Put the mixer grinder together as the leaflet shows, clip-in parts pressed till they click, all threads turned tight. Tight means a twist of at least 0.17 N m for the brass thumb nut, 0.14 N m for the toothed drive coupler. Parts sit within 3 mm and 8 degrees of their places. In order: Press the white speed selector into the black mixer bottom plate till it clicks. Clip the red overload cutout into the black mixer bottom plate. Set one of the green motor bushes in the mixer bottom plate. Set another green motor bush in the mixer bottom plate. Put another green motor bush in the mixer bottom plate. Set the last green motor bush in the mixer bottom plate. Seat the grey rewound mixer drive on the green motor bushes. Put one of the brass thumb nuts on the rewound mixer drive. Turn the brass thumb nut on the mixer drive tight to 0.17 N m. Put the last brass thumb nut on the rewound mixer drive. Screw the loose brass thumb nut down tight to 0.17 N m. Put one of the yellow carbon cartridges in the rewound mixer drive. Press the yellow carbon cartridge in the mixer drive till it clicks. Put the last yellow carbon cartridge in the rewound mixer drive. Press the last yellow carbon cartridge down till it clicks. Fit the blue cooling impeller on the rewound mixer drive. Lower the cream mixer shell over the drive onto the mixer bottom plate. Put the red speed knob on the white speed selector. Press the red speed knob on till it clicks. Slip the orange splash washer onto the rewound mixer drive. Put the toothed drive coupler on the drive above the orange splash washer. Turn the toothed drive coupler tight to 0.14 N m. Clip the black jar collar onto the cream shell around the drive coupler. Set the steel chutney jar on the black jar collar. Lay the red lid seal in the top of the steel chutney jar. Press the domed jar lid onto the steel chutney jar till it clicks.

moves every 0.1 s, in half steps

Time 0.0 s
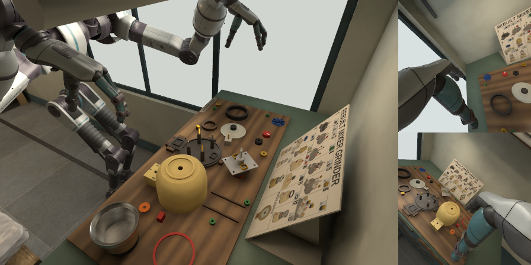C538 R435571365499600500597501477119t521486652i530630654m506630655e326591365 L546573499500600499403500523119t521514652i530370654m506370654e483604572

hold
B501498499
B502494495
B504488489
B506482483
B508476479
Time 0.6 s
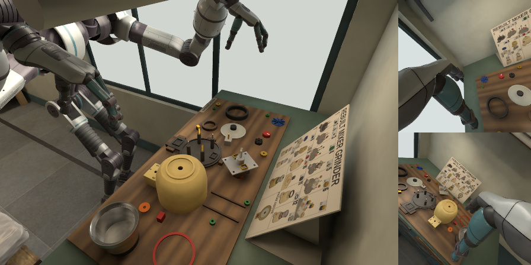C538 R432570361499600499597501476119t521486652i530630654m506630655e322591361 L545573493500600499403500525119t521514652i530370654m506370654e484604564

B510471475
B511467471
B512464468
B513462466
B513460466
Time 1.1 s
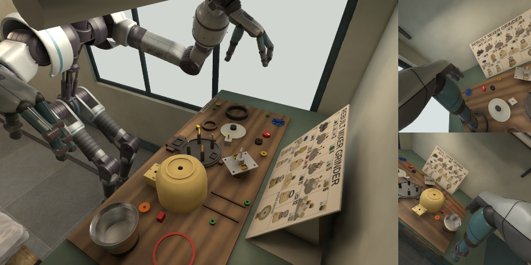C538 R414571333499600500594501465119t521486652i530630654m506630655e306591347 L541573452500600499406500535119t521514652i530370654m506370654e488604532

B513461466
B512462467
B511465469
B510468472
B509473476
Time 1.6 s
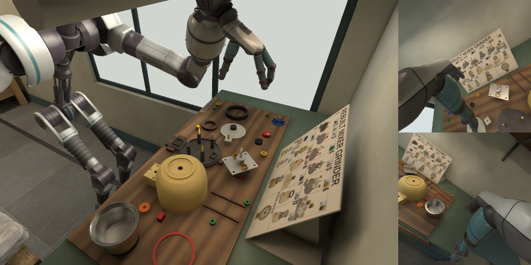C538 R392571307499600500589501455119t521486652i530630654m506630655e286591333 L531573410500600500411500546119t521514652i530370654m506370654e487604496

B508478480
B506484485
B504490491
hold
hold
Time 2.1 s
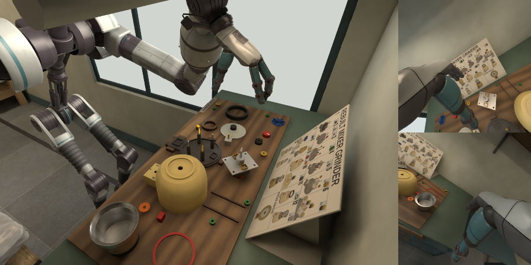C538 R382571296500600500587501451119t521486652i530630654m506630655e277591327 L526573393500600500413500550119t521514652i530370654m506370654e486604481

hold
hold
hold
hold
hold
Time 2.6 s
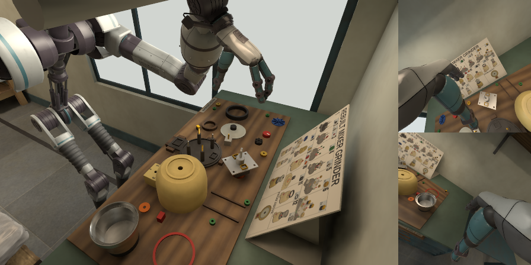C538 R382571297499600500587501451119t521486652i530630654m506630655e277591328 L526573394500600499413500550119t521514652i530370654m506370654e486604481

hold
hold
R500494500 L500492500
R498480499e504488500 L498476499e493484492
R497460501498500499500e507472499 L497456501498500499500e486466488
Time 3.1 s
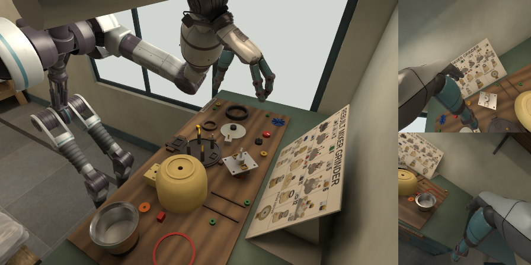C538 R382569297499600500587501451119t521486652i530630654m506630655e278590327 L526571394500600500413500549119t521514652i530370654m506370654e486603481

R497442501e505456498 L497438501499500497500e482452488
R498438503499500497500e503448499 L498436503e484446488
R499442502e500448500 L499440502e484446488
R500452500e499454502 L500450500500500500500e482452495
R501458498e498454503 L501456498e482454499
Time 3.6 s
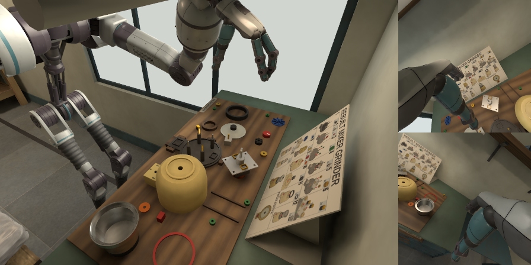C538 R382555297501600499587499451119t521486652i530630654m506630655e278578327 L526556395501600499413502550119t521514652i530370654m506370654e482590478

R500456500e498452503 L500456500e479454500
R500458500e495452504 L500460500e477456501
R500468500e496458507 L500474500e471464502
R503486499501500503500e496470507 L501494498502500501500e470476504
R504504497 L504512497e479496500
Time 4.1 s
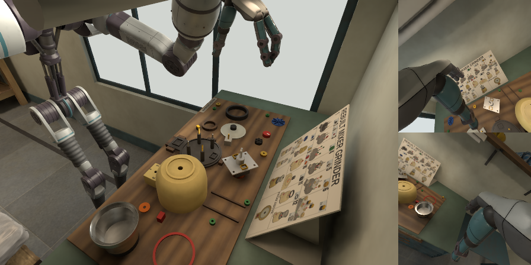C538 R382546297500600500587500451119t521486652i530630654m506630655e277567329 L526547395501600499413501550119t521514652i530370654m506370654e476579478

hold
hold
hold
R499494502500500500500 L497490501500500500500
hold
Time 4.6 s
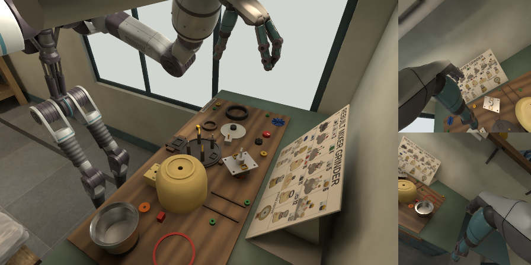C538 R383547297499600500587501451119t521486652i530630654m506630655e277567329 L526549394500600500413500550119t521514652i530370654m506370654e475580478

hold
R504502500
R512508502
R520514505501498498500e513508498
R527518508503496499500e518514496
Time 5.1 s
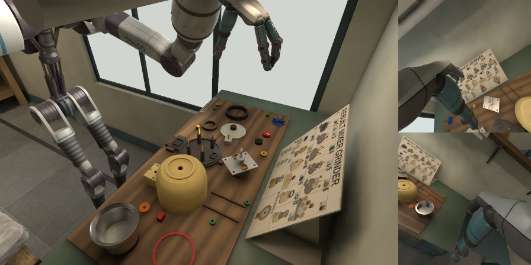C538 R384548297499600500587501451119t521486652i530630654m506630655e278567329 L526549394500600500413500550119t521514652i530370654m506370654e475580477

R537522512504496497500e521512496
R545526514503496499500e524512495 L500500500
R552532518504496497500e528516495
R557534521504494497500e533518493
R563538526504492497500e536518493
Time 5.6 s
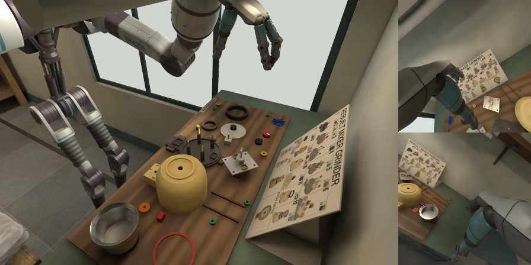C538 R396556302500600504589501455119t521486652i530630654m506630655e284571327 L526549394500600500413500550119t521514652i530370654m506370654e475580478

R570538530504492497500e539516492
R578540537502492497500e543516492
R581540543502490497500e546514491
R583540549502488497500e551514492
R585538552504488497500e552510490
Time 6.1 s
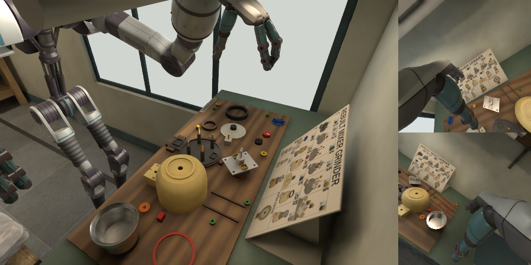C538 R415566311501600506593501463119t521486652i530630654m506630655e296574325 L526549394500600500413500550119t521514652i530370654m506370654e475580478

R587536558502488497500e553506491
R585536561501488498500e553502491
R583534565499488497500e553498491
R579534567499486497500e553496491
R576532570499486497500e552494493
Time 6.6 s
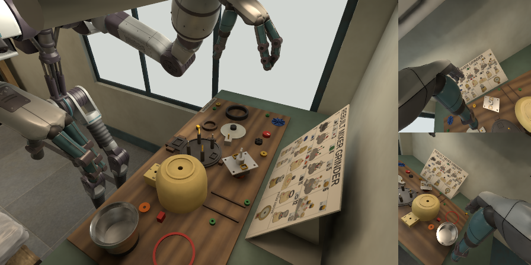C538 R436575327501600506596501473119t521486652i530630654m506630655e310574322 L526549394500600500413500550119t521514652i530370654m506370654e475580477

R569528569498486499500e552490493
R564526566498488499500e550484493
R558528564498488499500e545484493
R553524562497488498500e542484494
R546522558496490500500e540484495 L500500500
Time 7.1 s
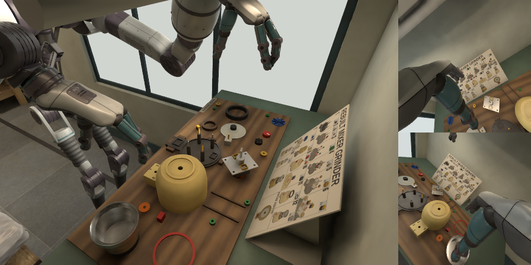C538 R452582343500600504599501484119t521486652i530630654m506630655e323571321 L526549394500600500413500550119t521514652i530370654m506370654e475580478

R538520551497490501500e537484495
R533516544498490499500e530482496
R527516538498492499500e524484498
R521512532498494499500e522486498
R516510525497496501500e517488498
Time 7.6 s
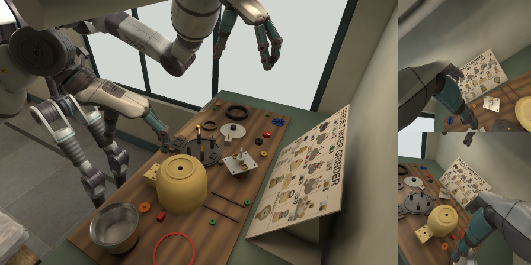C538 R460586354499600501600501491119t521486652i530630654m506630655e331567320 L526549394500600500413500550119t521514652i530370654m506370654e475580478

R511510518497496501500e513492498
R508504511e507494499
hold
R501500503
hold
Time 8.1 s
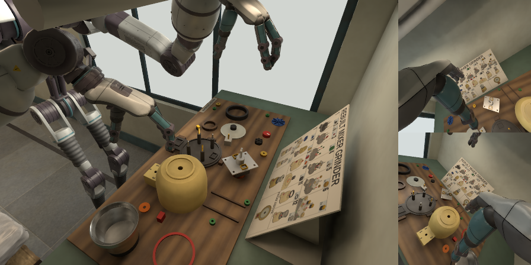C538 R462587357499600500600501493119t521486652i530630654m506630655e333565320 L526549394500600500413500550119t521514652i530370654m506370654e475580478

R500500500
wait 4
Li501500500m501500500
Li503500500m502500500
Li503500500m503500500
hold
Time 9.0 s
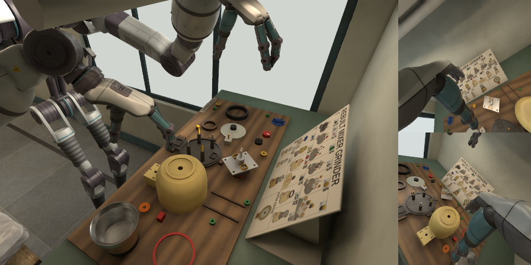C538 R462587357499600500600501493119t521486652i530630654m506630655e333565320 L526549394500600500413500550119t521514652i532371654m508370654e475580478

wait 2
Li501500500
Li501501501
R513502493 L500502512t500497501i500506501m500504500e507504516
R530508483500498500500 L500508532500498500500t500493501i500510501m500507500e518506542
R550522473500494500500 L503520552500496500500t500490501i500511500m500510500e528512573
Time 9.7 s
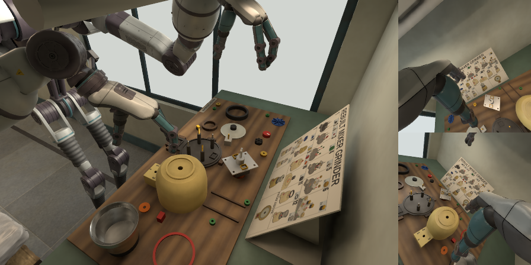C538 R465588354499600500600501494119t521486652i530630654m506630655e335566320 L526550398501600500413501549110t522508653i533380656m509375654e476580481

R561540468500490500500 L505536565499494502500t500489500m500511500e526520588
R556562469500490500500 L505558569499494502500t500490500i500505499m500511500e510542584
R544574474501492498500 L502574565499492502500t500490500i500507500m500511500e494562572
R526568482499494497500 L498586556499490502500t500490500i500510500m500511500e483570564
R512558491 L498594549502488501500t500489500i500511500m500511500
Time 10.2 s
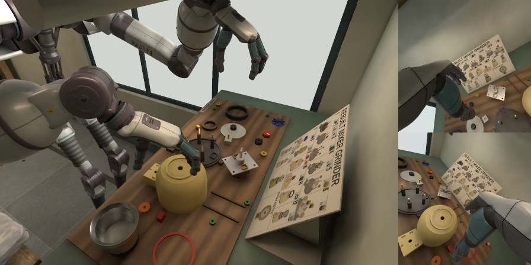C538 R476604349499600501600501501119t521486652i530630654m506630655e342572323 L526567414500600499410501543079t522492653i533393655m509393654e478592501

R505536496498498499500 L499598543502488501500t500489500i500511500m500511500
R501518498 L501602539502488501500t500489500i500510500m500511500
L502606533500488500500t500490500i500511500m500511500
L502606529500488500500t500491500i500505500m500505500
L500606521500488500500t500498500i500505500m500505500
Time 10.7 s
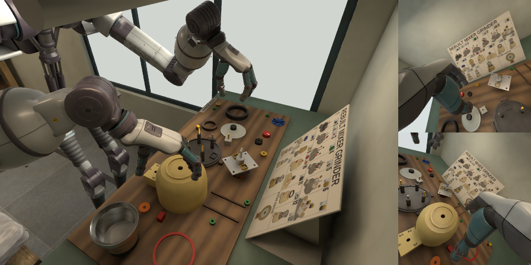C538 R477607348499600500600501502119t521486652i530630654m506630655e341574323 L527593422500600499405500533049t522477653i533407655m509407654e469609514

L499606518500490500500t500498500i500503500
L499606513500490500500t500501500i500501500m500501500
L500606512500492500500t500489499i500506499m500505499e463544537
L501596507500494500500t500499500i500501500m501500500
L502584505t500496500i500502500m500502500
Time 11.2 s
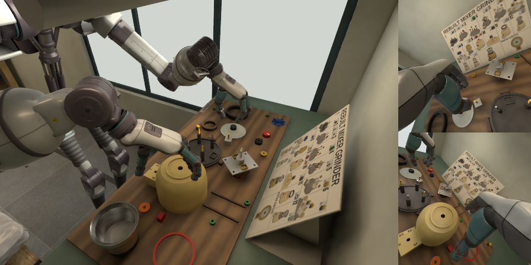C538 R477607348499600500600501502119t521486652i530630654m506630655e341574323 L527618425500600499403500526041t522472653i533412655m509411654e460621523

L499566502500498500500t500503500i500498500m500498500
L499550502
L500528500
L500514500
hold
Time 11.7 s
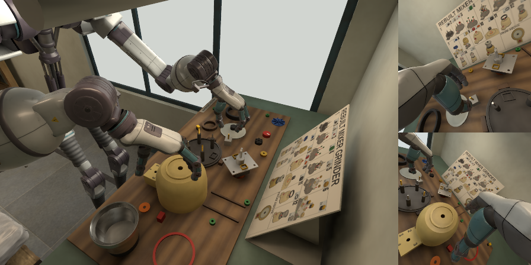C538 R477607348499600500600501502119t521486652i530630654m506630655e341574323 L527627425500600499403500525044t522474653i533410654m509410654e456625525

hold
L500500500
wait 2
L499532502500502500500
L498562503503506499500
L497576505
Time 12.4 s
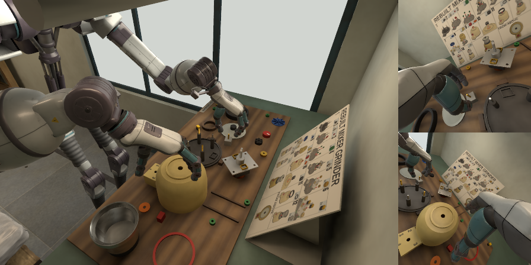C538 R476607348499600500600501502119t521486652i530630654m506630655e341574323 L527633426500600500404500527044t522474653i533410654m509410654e453627527

L499560502500502500500
L500544500
L500532500
L500516500
hold
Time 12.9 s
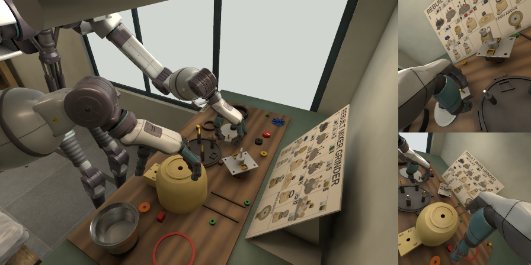C538 R477607348499600500600501502119t521486652i530630654m506630655e341574323 L527644426500600500404500528044t522474653i533410654m509410654e450630529

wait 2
Lt500497500i500503500m500503500
Lt500495500i500504500m500504500
Li500504500m500504500
Lt500496500i500504500m500504500
Lt500497500i500504500m500504500
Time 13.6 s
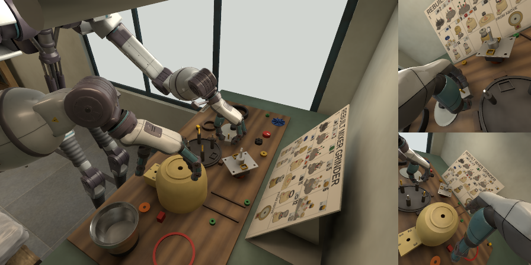C538 R477607348499600500600501502119t521486652i530630654m506630655e341574323 L527644426500600500404500528034t522469653i533415654m509415654e450630529

Lt500497500i500504500m500504500
Lt500497500i500504500m500504500
Lt500497500i500504500m500504500
Lt500497500i500504500m500504500
Lt499501500i500501500m500501500
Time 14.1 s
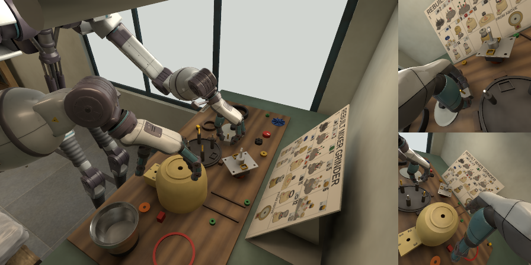C538 R477607348499600500600501502119t521486652i530630654m506630655e341574323 L527643426500600500404500528026t522466653i534420655m509420654e450630529

Lt500493498i500502499m500502499
Lt501485496i499506498m500505498
Lt502479494i499509497m499508496
Lm499509497
L500490500i499510497e507494504
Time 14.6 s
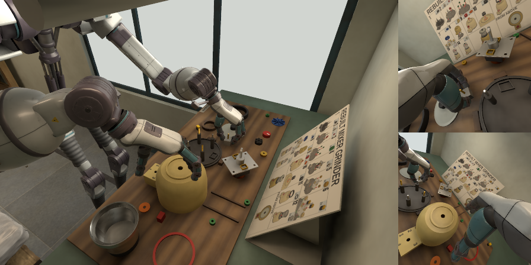C538 R477607348499600500600501502119t521486652i530630654m506630655e341574323 L527644426500600500404500528023t522464652i534421654m509421654e450630529

L500474500m500509497
L502448501
L500430500
L498410499
L497394498
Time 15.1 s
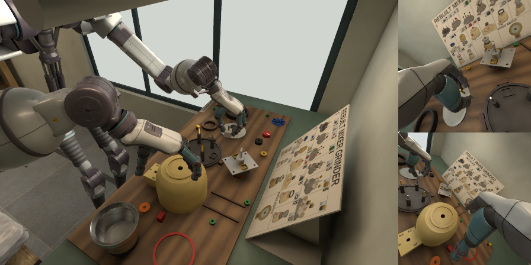C538 R477607348499600500600501502119t521486652i530630654m506630655e341574323 L527630426500600500404500528023t522464652i534421654m509421654e454626527

L482390499500502500500e537466479
L454398497500506500500e528472483
L421426497502510501500
L397456495502512501500
L382482494502514501500
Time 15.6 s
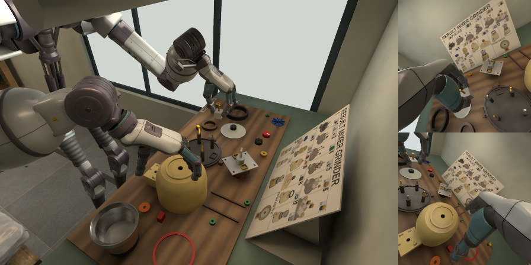C538 R477607348499600500600501502119t521486652i530630654m506630655e341574323 L513609426501600500406501533023t522464652i534421654m509421654e459622523

L377498491501514503500
L379512492501514503500
L385532493501514503500
L396556494501514503500e457538524
L412578494501512503500e450540536
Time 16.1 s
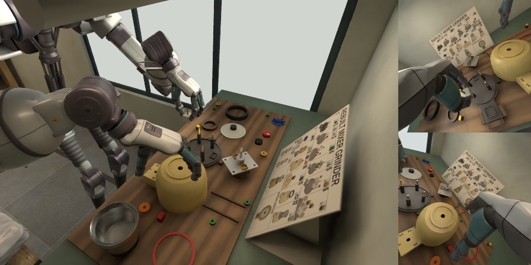C538 R476607348499600500600501502119t521486652i530630654m506630655e341574323 L484613424501600500410501544023t522464652i534421654m509421654e449630525

L437590497502510501500
L463590497
L484578500501504503500
L495560502499502502500
R500500500 L500538500
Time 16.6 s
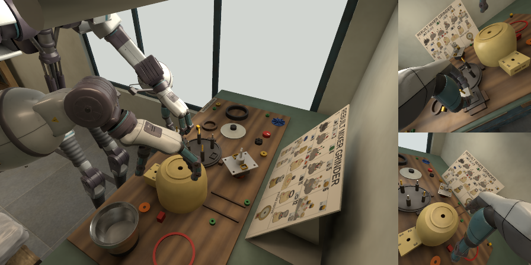C538 R477607348499600500600501502119t521486652i530630654m506630655e341574323 L475633423500600501413500549023t522464652i534421654m509421654e439637534

L500520500
L500506500
hold
hold
hold
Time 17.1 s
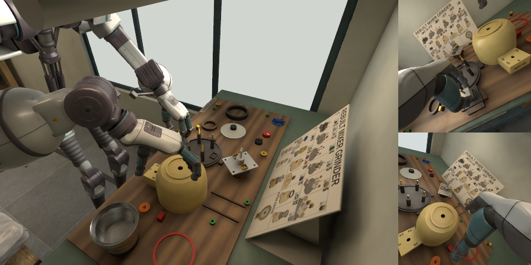C538 R476607348499600500600501502119t521486652i530630654m506630655e341574323 L475636423500600500413500549023t522464652i534421654m509421654e438638536

L499504497506500501500
L500506496512500500500
L502508492515500502500
L504508493514500503500
L502508497510500503500
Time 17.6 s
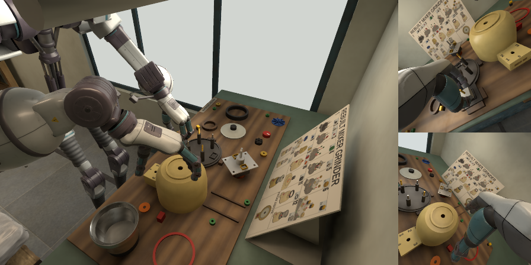C538 R476607348499600500600501502119t521486652i530630654m506630655e341574323 L475638422499599510413494548023t522464652i534421654m509421654e440636531

L499508497
L499506497
L501504494
L501502498492500498500
L498502503485500494500
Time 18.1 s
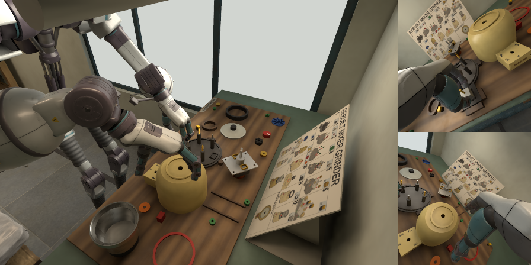C538 R477607348499600500600501502119t521486652i530630654m506630655e341574323 L476639422499600508413496549023t522464652i534421654m509421654e440637530

L497504510483500493500
L497504510485500494500
L499504506
hold
hold
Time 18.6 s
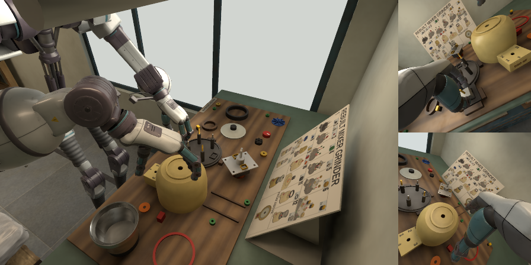C538 R476607348499600500600501502119t521486652i530630654m506630655e341574323 L475639423503600500413503549023t522464652i534421654m509421654e436639538

L500502500t503477493i498512496m499512495
L499506502t505462485i497520493m499519491
L499512502t506455480i496523491m498523489
L500518500i496524491e499500511
L500526500t506455480m498523489
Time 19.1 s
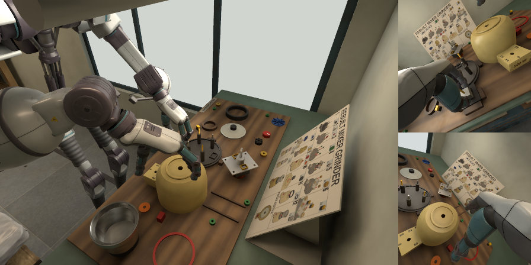C538 R476607348499600500600501502119t521486652i530630654m506630655e341574323 L475640423503600499413503549021t522463652i532421654m508421654e436639538

L502534501
L501538503t506455479i498524491m500522490
L501542503
L502544501
hold
hold
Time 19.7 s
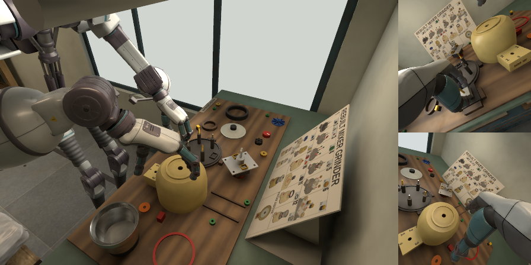C538 R476607349499600500600501502119t521486652i530630654m506630655e341574323 L475640423504600498413504548021t522462652i533421654m510421653e435639539

L502532501
L502522501
L502512501
L500506500
L500504500
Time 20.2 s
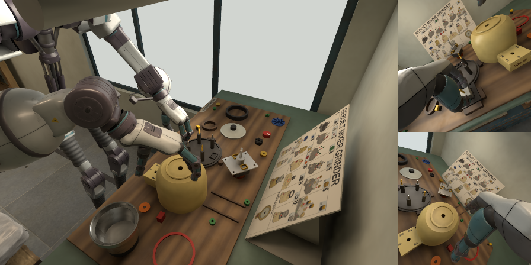C538 R476607348499600500600501502119t521486652i530630654m506630655e341574323 L475640423503600499413503548021t522462652i533421654m510421654e436639538

hold
hold
hold
hold
Rm500499500
Ri497500500m500482500
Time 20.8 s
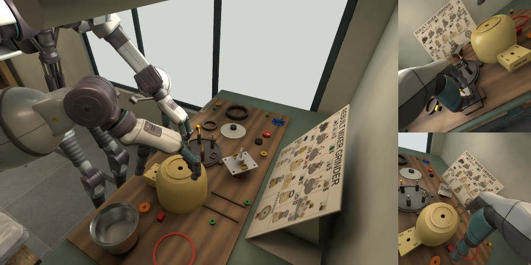C538 R476607348499600500600501502119t521486652i530630654m506629655e341574323 L475640423503600500413503548021t522462652i533421654m510421654e436639538

Ri494500500m500450485
Ri493500499m502434457
Ri495500499m503447443
Rm503476456
hold
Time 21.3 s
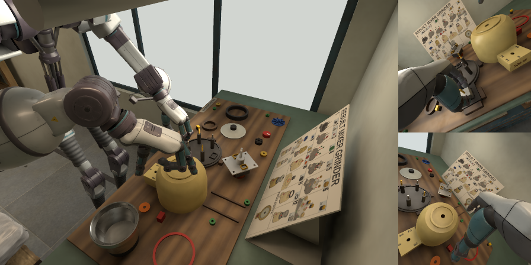C538 R476607348499600500600501502086t521486652i522629653m508556599e341574323 L475640423503600500413503548021t522462652i533421654m510421654e436639538

hold
hold
Ri499495501 Lt504460483i498522492m498520491
Rt500504501i499489502 Lt502481494i499510497m499510496
Rt500507502i500486502 Lt500501500i499500500m500501500
Rt500510501i500487501 Li499499500m500499500
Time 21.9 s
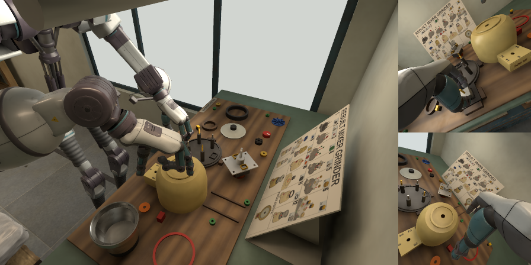C538 R476607348499600500600501502074t522491653i521616655m509555594e341574323 L475640423503600500413503548024t522464652i533420654m510420654e436639538

Rt500511500i500489500
Rt500510500i500489500 Lt500500499i500499500m500499500
Rt500510500i500489500 Lt500501500i500498500m500499500
Rt500510500i500489500 Lt500506500i500494500m500495500
Rt500511500i500489500 Lt499509501i501491500m500491500
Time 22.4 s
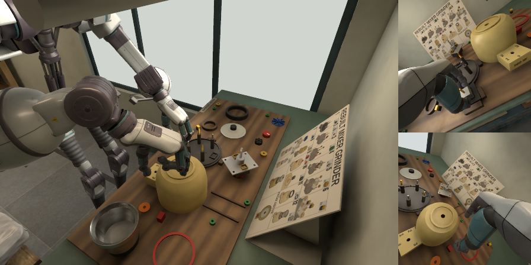C538 R476607348499600500600501502048t522508653i521599655m509555594e341574323 L475640423503600500413502549032t522468652i533415654m510416654e436639538

Rt500510500i501490500 Lt499506501i501494500m500493500
Rt500510500i501489500 Li501499500m500497500
Rt500510500i501490500
Rt500510500i500495500
Rt500510500i500496500
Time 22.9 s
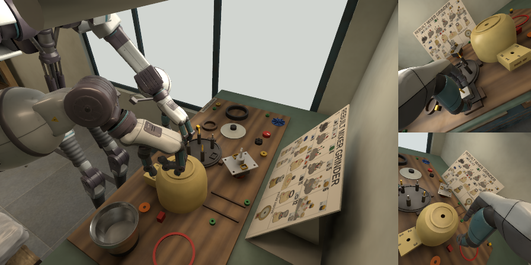C538 R476607348499600500600501502028t522522654i523585655m509555593e341574323 L475640423503600500413503549041t521473653i534412654m510411654e436639538

Rt500511500
Rt500506499i501492499m500500499
Rt500500499i500499500
Rt500501500i500501500
Rt500508499i501494499 L500500500
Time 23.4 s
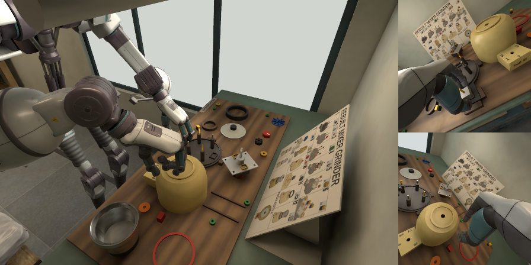C538 R476607348499600500600501502018t522530653i523582655m509555593e341574323 L475640423503600500413503549041t521473653i534412654m510411654e436639538

R497502496500502500500t500499500i500502500 L502482501
R491504491500504500500t499500500 L503458502
R485506485500508500500 L515428506499504502500e537480484
R484512484500510500500 L528412516499508502500e551468487
R484518484500512500500t500501500 L549404527502512501500e562458500
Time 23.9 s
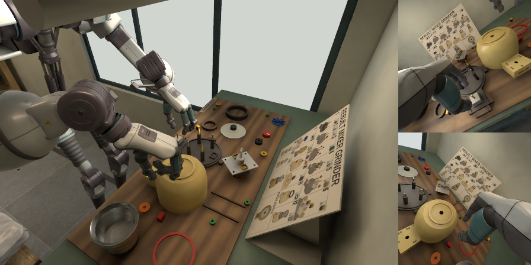C538 R474609345499600500600501496017t521532653i523583655m509555593e338574323 L479626425502600499414503552041t521473653i534412654m510411654e442635536

R485524485500514500500 L565408539502516501500
R485530485500518500500 L583416549501520503500
R487536486500522500500 L592428553501524503500
R489538487500526500500 L600440556501526503500
R490542490500526500500 L603452558499528502500
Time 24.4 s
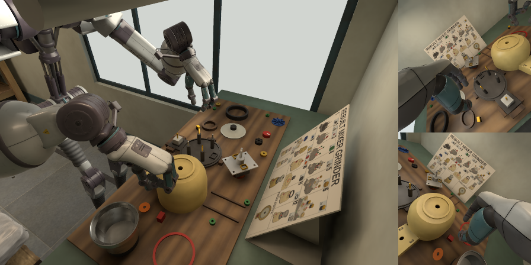C538 R470617342499600501597501478016t521533653i523583655m509555593e334576323 L500607437501600500426501568041t521473653i534412654m510411654e456623542

R491542492498524499500 L607464562499528502500
R494540494498522499500 L609470563500526500500
R496536495498518499500 L611478564500524500500
R497534498500514500500 L610488561499522502500
R497530498500510500500e499506502 L602498559499518502500
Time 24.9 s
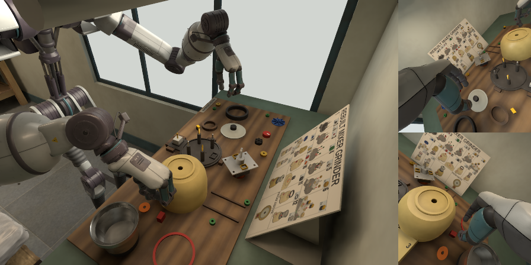C538 R469626340500600501593500462016t521533653i523584655m509555593e332581325 L527601453500600500443500582041t521473653i534412654m510411654e464611554

R499526497500508500500 L590510552500514500500
R499522497 L567520540501510498500
R500516500 L545528525501508498500
R498510499 L523522513
L507512504
